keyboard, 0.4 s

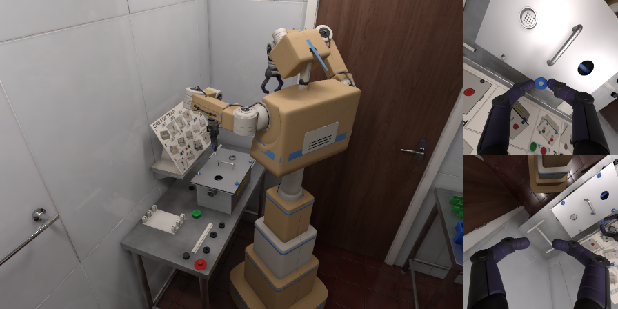R 216 595 1503, 0 100 0, -89 0 -46, 33, tips 0 -25 130, 0 24 130. L -96 871 1397, 0 100 0, 29 0 -96, 18, tips 0 18 146, 0 -17 147. Base. Camera 1173, 0 55 84, 100 0 0

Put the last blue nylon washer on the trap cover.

R> x1 L> x15 B 23 39 -8.8
